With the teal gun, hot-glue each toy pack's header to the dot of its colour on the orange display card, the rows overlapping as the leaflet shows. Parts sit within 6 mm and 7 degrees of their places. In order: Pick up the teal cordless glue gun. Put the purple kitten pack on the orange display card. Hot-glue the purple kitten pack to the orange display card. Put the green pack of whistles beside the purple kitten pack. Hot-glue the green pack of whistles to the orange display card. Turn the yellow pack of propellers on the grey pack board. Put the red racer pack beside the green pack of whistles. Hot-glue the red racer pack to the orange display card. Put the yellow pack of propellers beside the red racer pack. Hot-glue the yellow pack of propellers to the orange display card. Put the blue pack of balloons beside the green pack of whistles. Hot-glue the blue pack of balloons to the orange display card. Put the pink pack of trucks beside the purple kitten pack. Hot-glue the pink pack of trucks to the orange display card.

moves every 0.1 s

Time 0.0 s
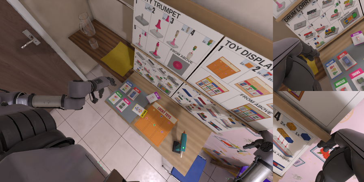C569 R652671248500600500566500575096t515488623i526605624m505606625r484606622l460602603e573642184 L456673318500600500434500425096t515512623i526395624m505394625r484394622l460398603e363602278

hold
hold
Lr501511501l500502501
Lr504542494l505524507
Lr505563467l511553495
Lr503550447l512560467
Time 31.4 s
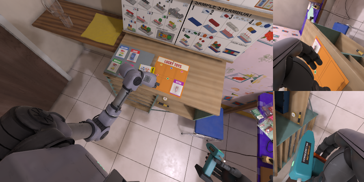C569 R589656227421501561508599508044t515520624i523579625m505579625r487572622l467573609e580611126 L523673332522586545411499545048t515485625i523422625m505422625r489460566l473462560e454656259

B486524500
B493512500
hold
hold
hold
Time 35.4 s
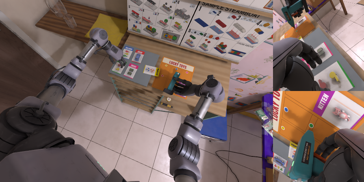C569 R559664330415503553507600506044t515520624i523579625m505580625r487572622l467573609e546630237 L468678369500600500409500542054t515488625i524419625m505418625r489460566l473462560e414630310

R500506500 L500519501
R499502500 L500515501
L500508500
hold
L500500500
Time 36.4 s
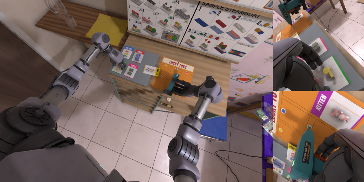C569 R559666330416504554508600506038t514524624i523576625m505578625r487572622l467573609e546630237 L468684369500600500409500542044t515483625i523423625m505423625r489460566l473462560e416632309

Rt502511498i499491499m500493499r500499500l500499500 Lt500496500i500504500m500505500
Ri499490499m500493499r500498500 Lt500496500i500504500m500505500
Lt500499500i500504500m500505500
Rl500499500 Lt500498499i500500501m500501500
Lt500492499i500502500m500502499r500500499l500500499
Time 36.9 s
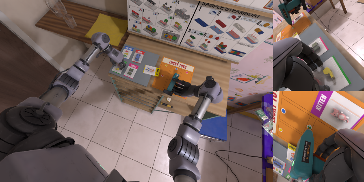C569 R559666330416504554508600506037t514524624i523575625m505577625r487571622l467571609e546630237 L468684369500600500409500542040t515481624i523426626m505427625r489460566l473462560e416632309

Lt501486497i500504499m500504498r500500497l500500497
Lt501485497i500506498m500506498
Lt501485497i499508498m500508498r500500497l500500498
Lr500500497l500500498
Ll500500498
Lr500500497l500500498
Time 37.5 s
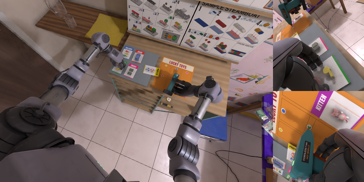C569 R559666330416504554508600506037t514524624i523575625m505577625r487571622l467571609e546630237 L468684369500600500409500542037t515479624i523427625m505427625r489460560l473462555e416632309

Rt501508499i499494499m500495499
Rt500503500i500498500m500498500 Lr500499497l500499498
Rt500499500i500501500m500501500r500501500
Rl500501500
Rr500501500l500502500 Lr500499499l500499498
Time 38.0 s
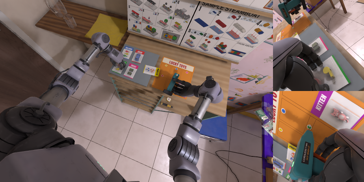C569 R559666330416504554508600506043t514521624i523579626m505580626r487572622l467572609e546630237 L468684369500600500409500542037t515479624i523427625m505427625r488459557l473461553e416632309

Rt501501500i500499500m500499500r500501500
hold
Ri500498500 Lr500498499l500499499
Ri500497499m500498499
Rt501502499i500496499m500497499
hold
Rm500497499
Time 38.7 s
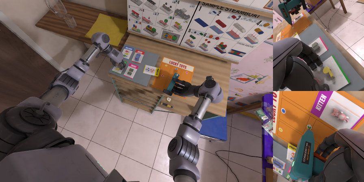C569 R559666330416504554508600506043t514521624i523579625m505580625r487573622l467573609e546630237 L468684369500600500409500542037t515479624i523427625m505427625r488457556l472460551e416632309

Rt502501500i500498500m500499500r500501500l500502500 L500498500
R500497500 L501489500
R501494500 L503479499
R504488499t500502500i500498500 L512473496
R509482497 L524474491
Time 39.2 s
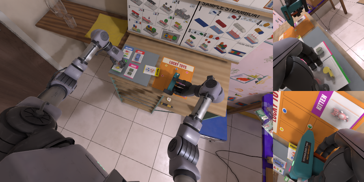C569 R560664329416504554508600506044t514521624i523580625m505581625r487574622l466575609e546630237 L470677368500600500409499541037t515479624i523427625m505427625r488457556l472460551e414631309

R521482493500502500500 L539483485
R532486488500503500500 L548493481
R542490484500504500500 L553499478
R545493482500504501500 L552500479500499499500
R546494482500505501500 L552500479
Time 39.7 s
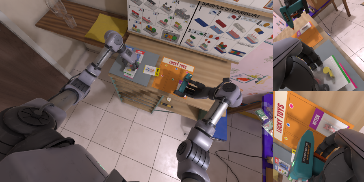C569 R576657323419504558508600505044t514522624i523580625m505581625r487574622l466575609e556630233 L493673359500600500409500541037t515479624i523427625m505427625r488457556l472460551e431639305

R545495483500505500500 L552500480500499500500
R542495484500504500500 L553499479
R537496486500503500500 L554499479
R529496489500503500500 L553500479
R521498492500503500500 L551500479
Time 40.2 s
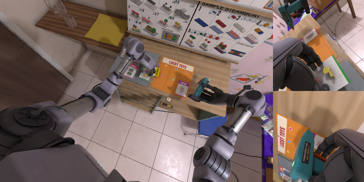C569 R596655316423503564508600505044t514522624i523580625m505581625r487574622l466575609e569625228 L520673348500600500408500540037t515479624i523427625m505427625r488457556l472460551e458644296

R511498496 L551499479500499500500
R504499498 L551499479
L551499480
L552500479
L548502481501499500500
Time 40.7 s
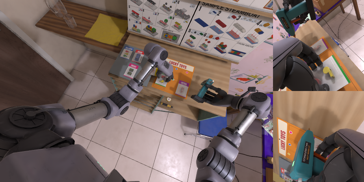C569 R599655315424503565508600505044t514522624i523580626m505581625r487574622l466575609e570625227 L547673337500600499408500539037t515479624i523427625m505427625r488457556l472460551e481639286

L542506483
L529513488
L517520493
L507521497
L503518499
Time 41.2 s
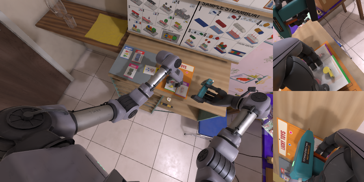C569 R599655315424503565508600505044t514522624i523580626m505581625r487574622l466575609e570625227 L560680332500600500408500539037t515479624i523427625m505427625r488457556l472460551e490635282

L501511500
hold
hold
hold
L501504501501500500500
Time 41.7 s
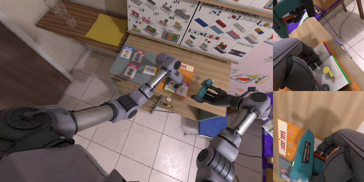C569 R599655315424503565508600505044t514522624i523580626m505581625r487574622l466575609e570625227 L561683332500600500408500539037t515479624i523427625m505427625r488457556l472460551e489635282

L501508501
L501509500
L501507500
hold
L500501501
hold
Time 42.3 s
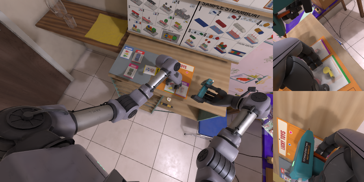C569 R599655315424503565508600505044t514522624i523580625m505581625r487574622l466575609e570625227 L561686332500600501408500539037t515479624i523427625m505427625r488457556l472460551e489635282

hold
Lt501493499i500504500m500504499
L500500500t501500500i500500501m500501500
Lt500501500i500499500m500499500
hold
Lt499500500i500499499m500499500
Lt500501500i500499500m500499500
Lt500505500i500495500m500495500
Lt500509500i501492500m500492500r500502504l500501504
Lt500511500i501489500m500490500r500503506
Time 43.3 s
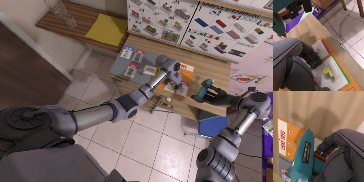C569 R599655315424503565508600505044t514522624i523580626m505581625r487574622l466575609e570625227 L561686332500600501408500539053t515487624i524419625m505419625r488458558l472460553e489635282

Lt500511500i501489500m500489500r500502507l500501504
Lt500511500i501489500m500489500r500501506l500501504
Lt500511500i501489500m500489500l500501504
Lt500510500i501491500m500490500r500500503l500501503
Lm500494500l500501502
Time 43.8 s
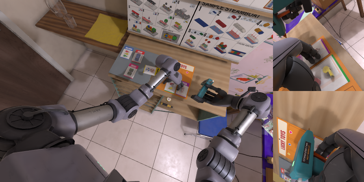C569 R599655315424503565508600505044t514522624i523580626m505581625r487574622l466575609e570625227 L561686332500600501408500539085t515503624i525402625m505404625r489460565l473462558e489635282

Lm500496500r500500501
hold
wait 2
L501499500
hold
L500493500
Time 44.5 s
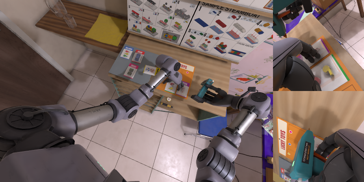C569 R599655315424503565508600505044t514522624i523580626m505581625r487574622l466575609e570625227 L561686332500600501408500539090t515506624i525400625m505400625r489460566l473462559e489635282

L499485500
L497477504
L491472509
L482474518500498500500m500501500
L471484526500497500500
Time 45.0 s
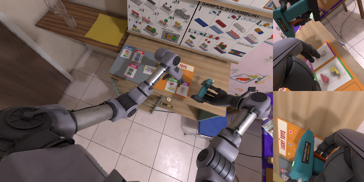C569 R599655315424503565508600505044t514522624i523580626m505581625r487574622l466575609e570625227 L559676334500600501408500538091t515506624i525400625m505400625r489460566l473462559e488635284

L464492531499496501500
L461495534499496501500
L463496535500496500500
L463497534500496500500
L465497531500497500500
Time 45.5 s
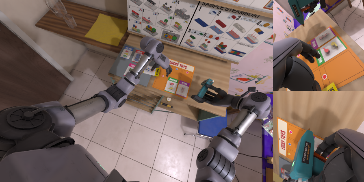C569 R599655315424503565508600505044t514522624i523580626m505581625r487574622l466575609e570625227 L538672352500600501405499531090t515506624i525400625m505401625r489460566l473462559e474637296

L470497527499497500500
L475497523
L481497518500498500500
L486499512
L494500505
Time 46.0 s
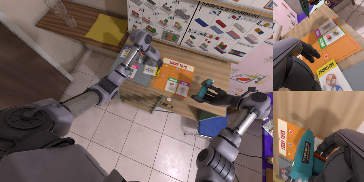C569 R599655315424503565508600505044t514522624i523580626m505581625r487574622l466575609e570625227 L527670363500600500404500527090t515506624i525400625m505401625r489460566l473462559e465635304

hold
hold
hold
hold
L500512502
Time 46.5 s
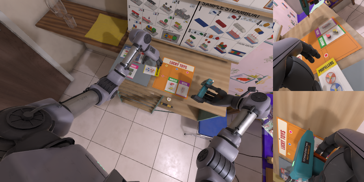C569 R599655315424503565508600505044t514522624i523580626m505581625r487574622l466575609e570625227 L526671364500600500404500527090t515506624i525400625m505401625r489460566l473462559e465635304

L500524503
L500528502
L501523501500500499500
L501519500
L500514500
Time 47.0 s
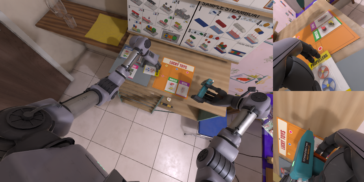C569 R599655315424503565508600505044t514522624i523580626m505581625r487574622l466575609e570625227 L526683364500600500404500528090t515506624i525400625m505401625r489460566l473462559e465635304

L500508500
hold
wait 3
Lt500498500i500503500m500502500
Lt500495500i499506500m500505500
hold
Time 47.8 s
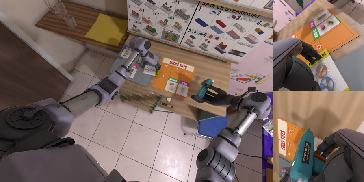C569 R599655315424503565508600505044t514522624i523580626m505581625r487574622l466575609e570625227 L526684364500600500404500527083t515502625i525405625m505404625r489460566l473462559e465636304

Lt500496500i499506500m500505500
Lt500496500i499506500m500505500
Lt500496500i499506500m500505500
Lt500496500i499506500m500505500
Lt500501500i500501500m500505500
Lt500499500i500501500m500501500
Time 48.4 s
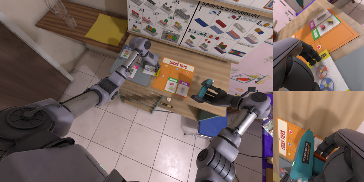C569 R599655315424503565508600505044t514522624i523580626m505581625r487574622l466575609e570625227 L526684364500600500404500527073t515500624i524412625m505411625r489460566l473462559e465636304

Lt500492501i500503501m500501500r500500499
Lt501485501i500506501m500503500r500500497l500500498
Lt501483500i499508500m500506499
Li499509500m500507499r500500497l500500497
Lr500500497
